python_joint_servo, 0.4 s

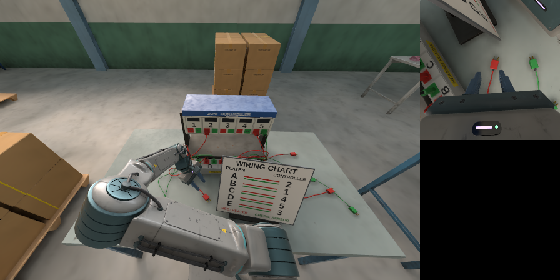R joints -89 58 -63 116 36 64 127, 354 207 103, -18 -44 -88, -85 52 -9, 40. Torso joints 602. Base. Camera 4 152 766, 71 1 -70, 1 -100 0
arm.servo_j([-1.553, 1.004, -1.098, 2.025, 0.632, 1.113, 2.225])
arm.gripper.move(0.040)
torso.move(0.602)
base.move(0.000, 0.000, 0.000)

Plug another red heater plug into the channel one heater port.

arm.servo_j([-1.381, 1.092, -1.022, 1.957, 0.693, 1.299, 2.337])
